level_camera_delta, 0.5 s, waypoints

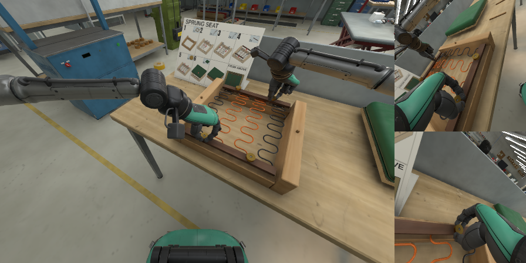R 320 333 469, 3 100 2, 83 -4 56, 15, tips 15 33 123, 25 62 125, 5 63 125, -10 43 56, -22 42 51. L 26 335 250, 4 100 1, -95 4 -31, 6, tips 10 -34 123, 21 -47 120, 8 -64 125, -10 -43 56, -22 -42 51. Base. Head 0 38. Camera 414, 0 77 64, 100 0 0

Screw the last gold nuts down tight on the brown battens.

R501499502500515500485t510530487i496484494m500484493r500499500l500500500 L498500506500521500494t502474490i500502500m497525488r499500500l500500500 B500500500
